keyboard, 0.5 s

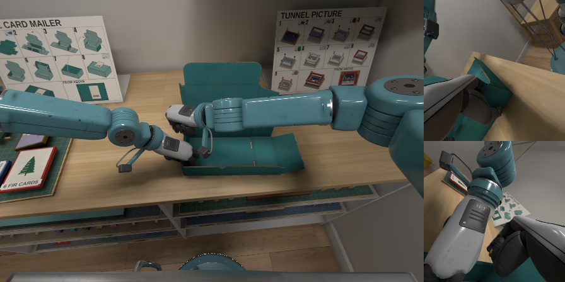R -105 441 358, -24 94 24, -83 -33 45, 0, tips 21 44 80, 17 47 124, 6 43 74. L -89 512 291, 2 97 24, -100 0 8, 8, tips 16 -41 122, 21 -65 125, 4 -64 125. Base. Head 0 54. Camera 535, 0 81 58, 100 0 0

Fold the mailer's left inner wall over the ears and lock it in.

L> a3 r4 w1 e1 l4 x8 thumb 4 -26 -11 index -1 18 -5 middle 0 9 -4
